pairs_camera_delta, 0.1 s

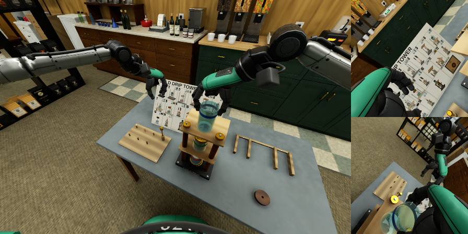R 105 -27 397, 1 68 73, -90 -31 31, 51, tips 15 13 124, 24 78 126, 6 78 125, -10 42 56, -22 42 51. L -79 -101 552, 0 69 72, -72 50 -48, 36, tips 15 -21 124, 24 -73 125, 6 -72 126, -10 -40 66, -22 -39 59. Base. Head 0 43. Camera 1387, 0 -70 -72

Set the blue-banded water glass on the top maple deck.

R: position x=+0 y=+2 z=+3 rotation rx=+0.1 ry=+0.0 rz=+0.0 grip=-15 thumb thumb_x=+1 thumb_y=+23 thumb_z=-4 index index_x=-1 index_y=-10 index_z=-1 middle middle_x=+0 middle_y=-12 middle_z=-3 ring ring_x=-1 ring_y=+0 ring_z=+0 little little_x=+1 little_y=-1 little_z=+1 | L: position x=+0 y=+0 z=+0 thumb thumb_x=+0 thumb_y=+0 thumb_z=+0 index index_x=+0 index_y=-1 index_z=+0 middle middle_x=+0 middle_y=+0 middle_z=+0 ring ring_x=+0 ring_y=+0 ring_z=+0 little little_x=+0 little_y=+0 little_z=+0 | base forward=+0 left=+0 turn_left=+0.0 | head pan=-0.2 tilt=-0.1
